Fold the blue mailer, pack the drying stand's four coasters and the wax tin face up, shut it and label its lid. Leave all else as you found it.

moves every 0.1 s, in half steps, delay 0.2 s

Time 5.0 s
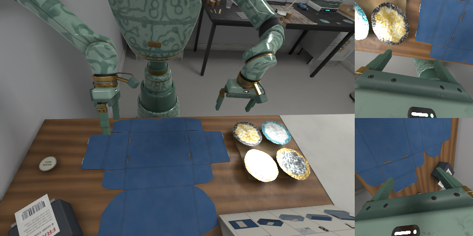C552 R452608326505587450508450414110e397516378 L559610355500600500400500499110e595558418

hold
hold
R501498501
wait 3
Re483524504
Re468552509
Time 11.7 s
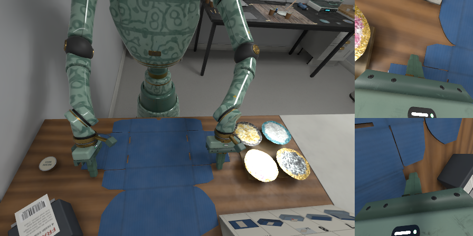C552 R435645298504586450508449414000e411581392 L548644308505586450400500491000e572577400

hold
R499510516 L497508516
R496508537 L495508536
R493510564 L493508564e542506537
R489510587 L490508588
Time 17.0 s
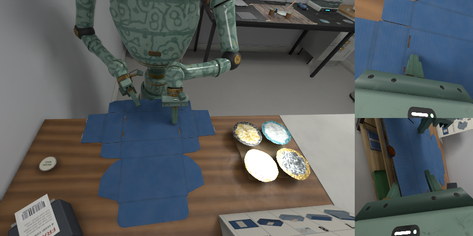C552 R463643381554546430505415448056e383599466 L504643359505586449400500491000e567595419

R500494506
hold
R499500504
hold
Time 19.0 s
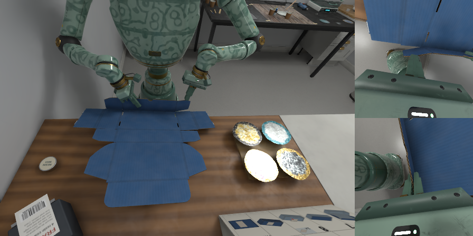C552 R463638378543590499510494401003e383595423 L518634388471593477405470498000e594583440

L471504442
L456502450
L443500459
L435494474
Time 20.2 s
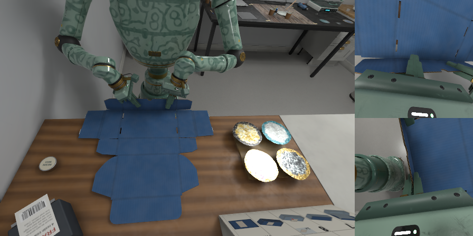C552 R463637377547588500508496400002e382595423 L495635375472593477404471498000e572594424

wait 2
L515460495
L534422493
L559416512
L577440540
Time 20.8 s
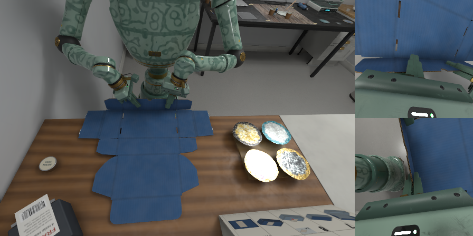C552 R463637377547588500508496400003e382595423 L495634375472593478404471498000e573594423

R497504500 L581480568
L574516580
L553552569e553480591
L532572545
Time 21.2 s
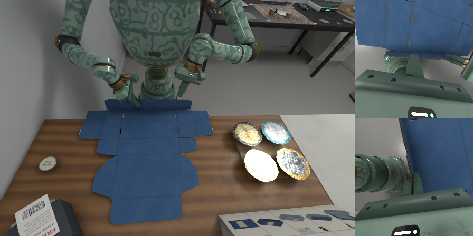C552 R463637377547588500508496400003e382595423 L508620379472593477404470498000e588585427

L516566512
L506546487
L502524462
L500508446
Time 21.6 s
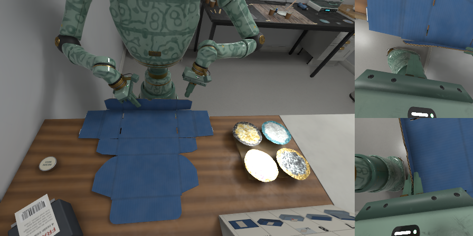C552 R463637378547588500508496400003e382595423 L518631392472593478405470498000e595582442

L494498441
L484498443
L473498449
L460498458
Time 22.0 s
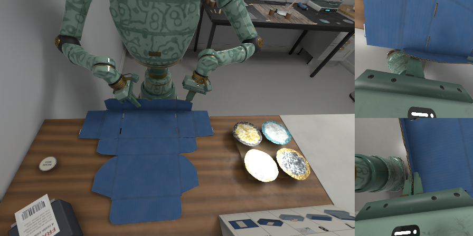C552 R463637377547588500508496400003e382595423 L518635382472593478404471498000e592585437

L446496467
L436494475
L436494491
L439496507
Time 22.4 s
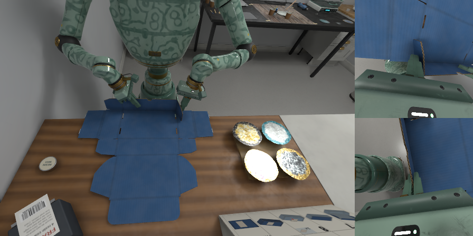C552 R463637377547588500507496400002e382595424 L510635373472593478404471498000e583589428

L447500523
L460500526
L478500518
hold
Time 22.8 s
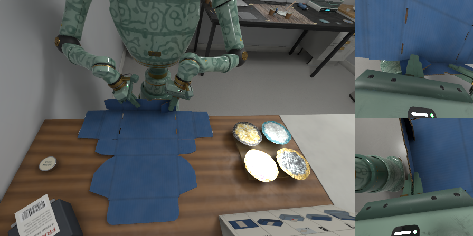C552 R463637377547588499507495400002e382595424 L498635373472593478404471498000e573594424

hold
hold
L530498484
L563494466
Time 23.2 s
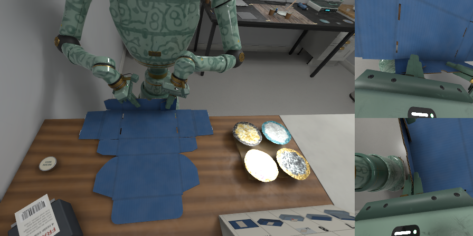C552 R463638378547588500509495401003e382595424 L495634374472593477404471497000e571595424

L583482470
L577466483500500500540
L552428472500496503500
R499502501496502504500 L530390449503492506500
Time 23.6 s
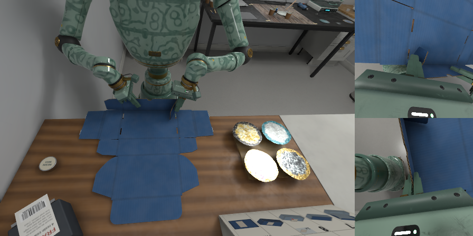C552 R463638377547588500508496400002e382595423 L505633370472593478404471498000e579591425

R496496507476502503500 L516370434505488507500
R495488512453502501500 L516370428503488508500
R495478520435500498500 L519372423502486510500e501438431
R497466521426500495500 L521382417503484511500e494442438
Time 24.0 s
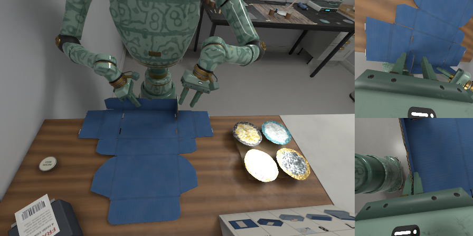C552 R463637378547588490507485401002e381595426 L514610359470593477406467491040e586580416

R498458520422500494500 L526406402502482515500e487456448
R498452517422500494500 L531442391498480520500e481478464
R498450514427500494500 L533510395496480523500e474522493
R499452513437498495500 L528566415493484520500
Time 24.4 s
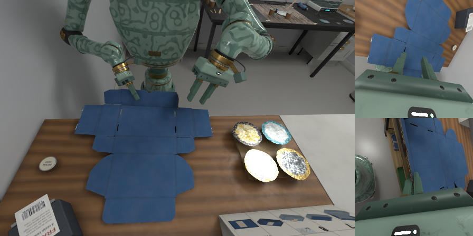C552 R462630382549570448505438422002e376597448 L519588340464590475411458480040e585568403

R501470511460498496500 L519566452494490513500
L509530481
hold
hold
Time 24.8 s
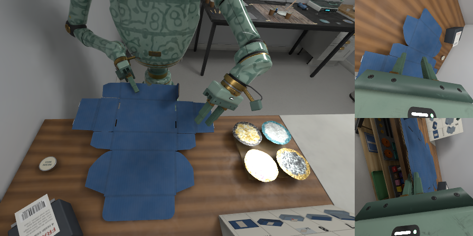C552 R462623384552546428504415448002e375595465 L524596326456584469419448473040e580574403

hold
hold
R501498499
hold
hold
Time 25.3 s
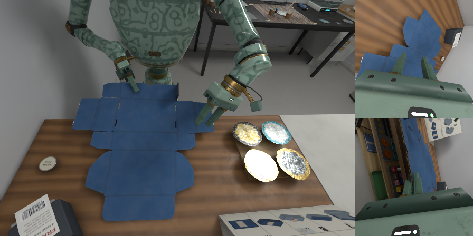C552 R462622384552545427503414449002e375595466 L524597325456584468419447473040e580574403

R500498500
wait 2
R500486500497500500500 L506554484496498507500
R501476501 L511610467489498515500
R501480501497500500500 L512640463487500518500
L512636465483502519500
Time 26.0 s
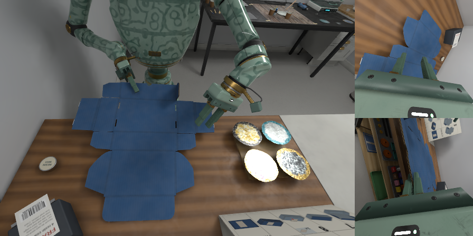C552 R462621384552545427503414449002e375595465 L524600324454583467420446473040e579576405

L511628464478506521500
L509614460476510524500
R500498500499500499500 L504574471482508517500
L502530489
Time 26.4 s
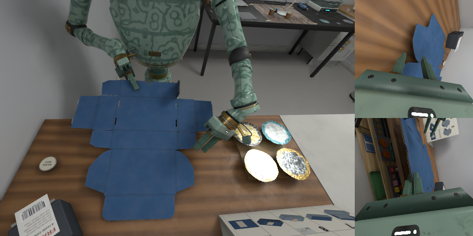C552 R462619384552544427504413450002e375595465 L526628316442571460429432482040e570587409

hold
L501500501499498499500
R500500500
hold
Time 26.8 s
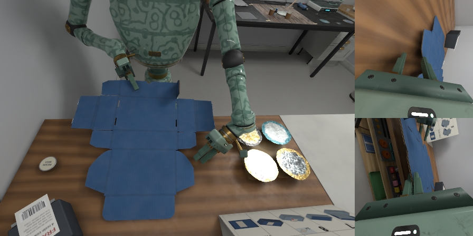C552 R462619384552544427503413450002e375595466 L527638312435563458434426490040e564588407

hold
L499498501
L488500495
L469502480
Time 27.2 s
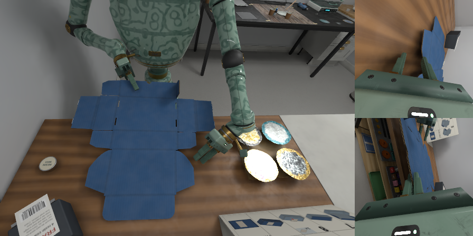C552 R462619384552544427503413450002e375595466 L527638312436563457434426490040e564588407

L456504471
L456502471
L468494479500500500472
L479482487
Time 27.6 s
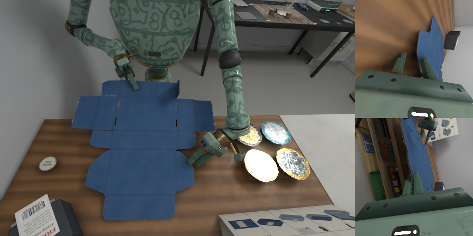C552 R462619384552544427503413450002e375595466 L522639309436563457434426490040e559587403

L490476493500500500469
L493480496
L501490496
hold
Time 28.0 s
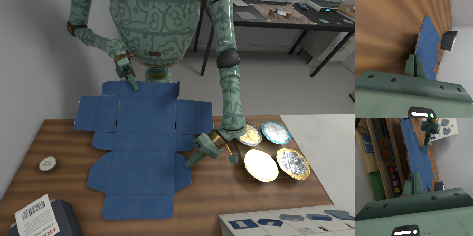C552 R463619384551544426503413450002e376595466 L516635306435563457435425490004e556585400

hold
hold
R497524503510498501500 L504494504484504499500
R497552500520498502500 L505488510470506500500
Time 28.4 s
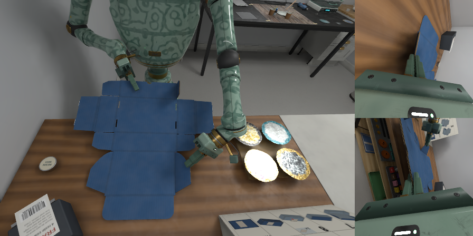C552 R463619383551544426503413450002e375595466 L516634305435563457435425489002e556585400

R498564496524500503500 L504486514465508503500
R500564494524502506500 L500482518466512505500
R500566492523502504500 L498482520468512506500
R501562490521502503500 L498480523466514505500
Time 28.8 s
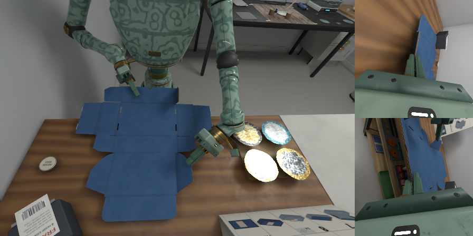C552 R462630384552554434504421438002e374595461 L516631306433552447436423505002e558590406

R501538493514502502500 L497468533462518506500
L497452543455524505500
L493444558445530501500
L491442570436534499500
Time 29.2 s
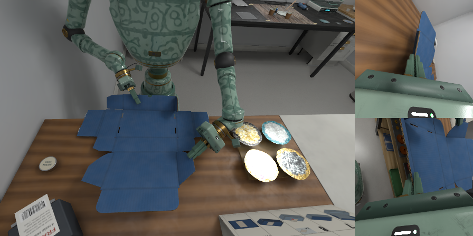C552 R462640383552563442505431428002e375596455 L517627310429537440439425526002e558595414

L489448584433540494500
L487456596430546488500
L487468604427554480500
L487480607423560471500
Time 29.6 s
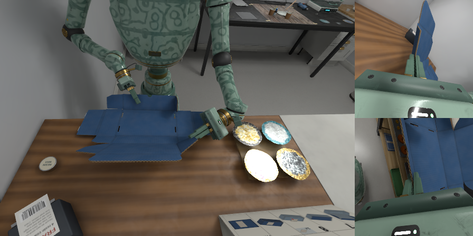C552 R462640384552564443505432427002e375596455 L517613324417509445448451571002e558600425

L489496605423562460500
L489510605421562448500
L485522600420556436500e527496521
L484532593421548432500e515504540
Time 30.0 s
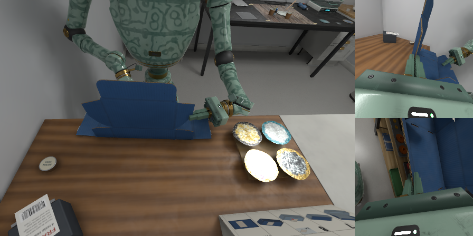C552 R462640383551563442503431428003e375597456 L515610345403508476477509597002e562601430

L483540582429536436500e500512554
L485542567439524442500e486518563
L484534550455516457500
L482524532475512474500
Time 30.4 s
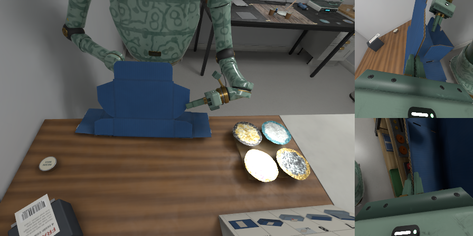C552 R461640383551563442503431428004e375596456 L514615361410542487518562577003e565602438

L482506505507508495500
L485486478539506514500
L488470451568502535500
L494464432586494548500
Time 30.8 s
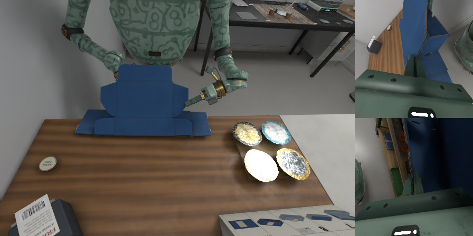C552 R460641383550564442504432427003e374596456 L514617364415551486530568567003e564604445

R512496492507496501500 L495470434580486548500
R511496491517494502500 L496482445563482541500e481484443
R511496491524494503500 L495488452554480538500
R511496491527494503500 L496490451553480537500
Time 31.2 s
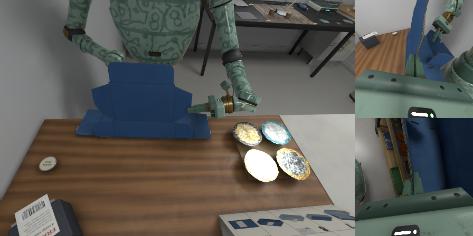C552 R461640382549567444503434425003e376597456 L515611351404526500508532594002e569596425

R512494489538492502500 L498496439562474539500
R511494488548492503500 L499502426570466539500
R509496487553492504500 L499510426564466533500
R508496488553492504500 L498514439552474526528
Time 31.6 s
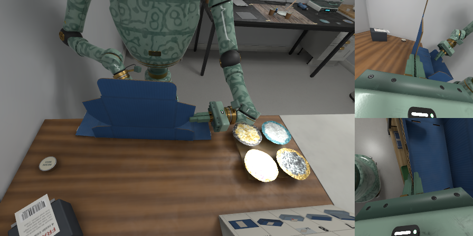C552 R462639380548579462504455411003e376597444 L516610339401504487487493599002e565594417

R508496488554492506500e529488411 L497510465533484517500
R508494488550494504500 L504502490
R501494493533498505500 L547500513
R501496499513500504500 L582500525
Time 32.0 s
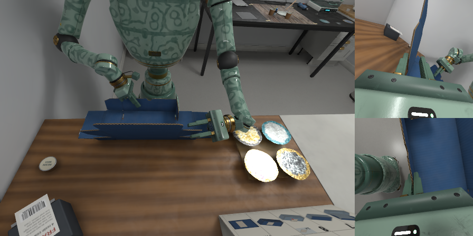C552 R463638377546588495507491401003e380594426 L516612328404497472475460588030e561594413

L566500522
L526498510
hold
R497500500
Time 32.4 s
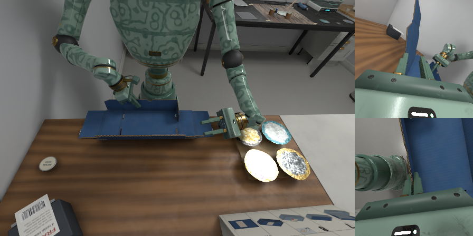C552 R463637377545589504507501400002e382593419 L528612332404497471475460588030e567593416

hold
hold
hold
L505530491523492472470
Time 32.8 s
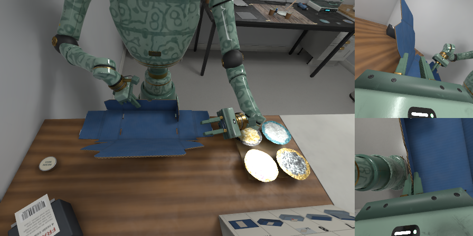C552 R463637377545589504507501400002e382593420 L528612332404497471475460588030e567593416

L512560484547484445500
L518576486557486433500
L519580490559494435500
L519590488556502438500
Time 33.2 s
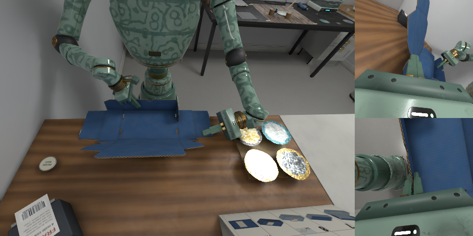C552 R463637377545589504507501400002e382593420 L529620330409526468459451576000e571592418

L514590488550504445500
L488558492531504463500
L463520499512502484500
L460502515
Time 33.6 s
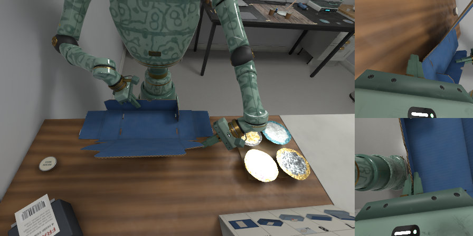C552 R463637377545589504508501400002e382593420 L532638328429569487438447557000e572583407

L469498531
L481502545499498499500
L486504555497494497500
L483502558497492494500
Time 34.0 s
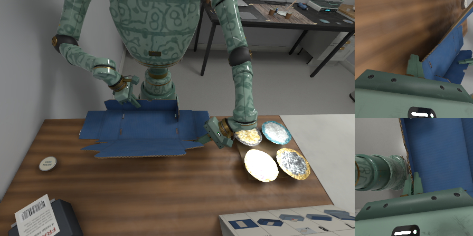C552 R463637377545589504508501400002e382593420 L525639331432572489436448556000e571585407

L473500557498492493500
L460498550500490492500
L448498542498490493500
L439502532498490493500
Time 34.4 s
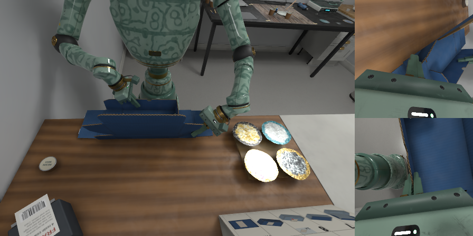C552 R462637377544590505508501400002e382592419 L523637340435574483431452554000e579588419

L433506521501486493500
L439500502507464493500
L442506493512444492500e446534503
L448512480504438493500
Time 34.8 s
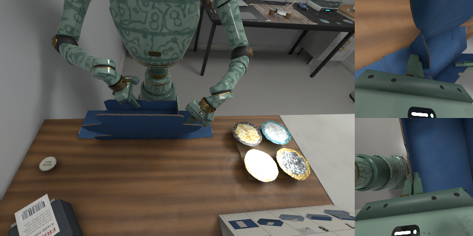C552 R463637377545589504507501400002e382593420 L510636347443578475422457545000e579590424

L462512474495448493500
L494494492498470490500
L529470513509490487500
R501500501 L556454510517502481500
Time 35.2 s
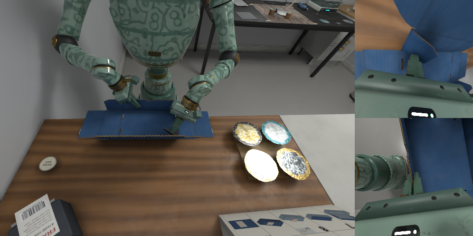C552 R463637377545589504507501400002e382593419 L501638343460581457409461511000e567598425

L564448498524506476500
L556442486531506471500
L540440485534508468540
L516448512528508472540
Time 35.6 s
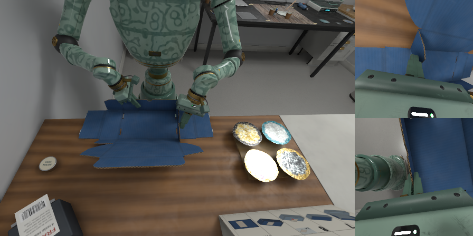C552 R463637377545589504507501400002e382593420 L512629344472591469404473507000e570594420

L495464539522506479531
L492482536512502487500
L497494516
hold
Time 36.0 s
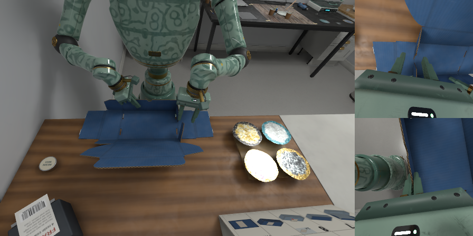C552 R463637377545589504507501400002e382593420 L514620348488598486401489507043e569585406

L500500500503502500500
hold
hold
L503516508499506507500
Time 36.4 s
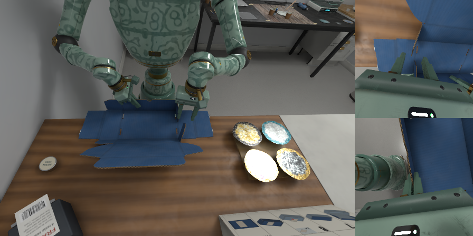C552 R463637377545589504507501400002e382593420 L514620348490599488401491508043e569584405

L505538512501510511497
L499558507500508508500
L493566496
L490560493499500501497
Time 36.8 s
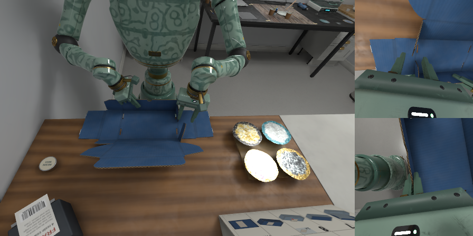C552 R463637377545589504507501400002e382593419 L514623350485598489402487511043e570586408

L493544496
L496524499499500499497
hold
L500500500500500500497
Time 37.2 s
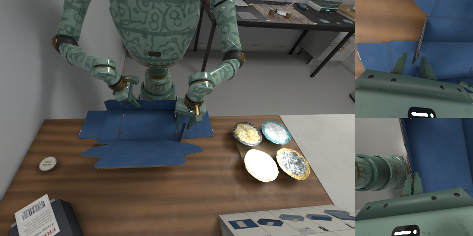C552 R463637377545589504507501400002e382593420 L513636349483598489402485513034e566590411

hold
L501500501500500500497
hold
L500500500500500500497
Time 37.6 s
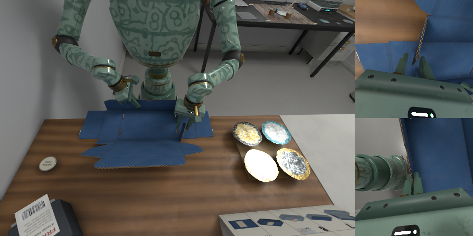C552 R463637377545589504507501400002e382593420 L512637349484598489402485513031e566591412

hold
L500498500500500500497
hold
L500498500500500500497
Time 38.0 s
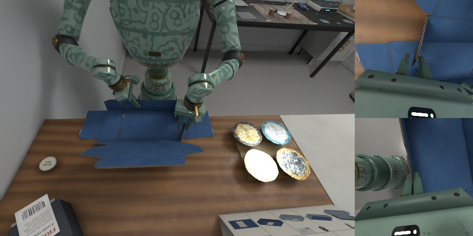C552 R463637377545589504507501400002e382593420 L512637349484598489402485513022e566591412

hold
L499500501500500500497
hold
L500500500500500500497
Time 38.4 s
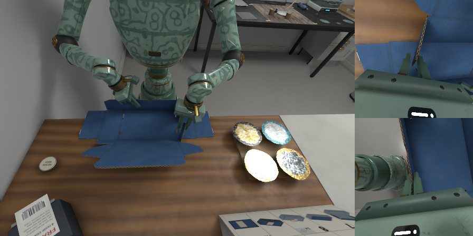C552 R463637377545589504507501400002e382593420 L512637349484598489402485513016e566591411

hold
L501498501499500501497
hold
L501500501500500500497
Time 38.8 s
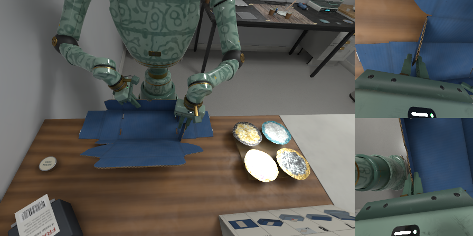C552 R463637377545589504507501400002e382593420 L512637349484598489402485513010e566591411

hold
L500500500500500500497
hold
L503502500500500497500
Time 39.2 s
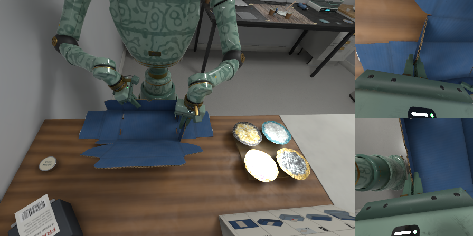C552 R463637377545589504507501400002e382593420 L513636349483598489402485513005e566591412

L501502501498496493500
L493508507490480481500e478514507
L484516515483464468508e458526514
L480524519479456470500
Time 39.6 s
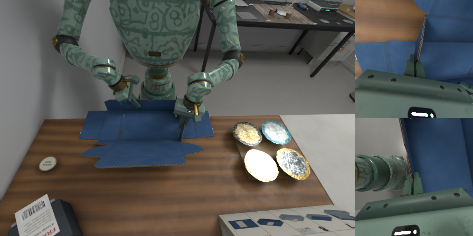C552 R463637377546589504507500400002e382593420 L512636349484598487402486510002e566591412

L481530518476458479500
L488528513475468489500
L492526509478478494500
L497520506483486498500
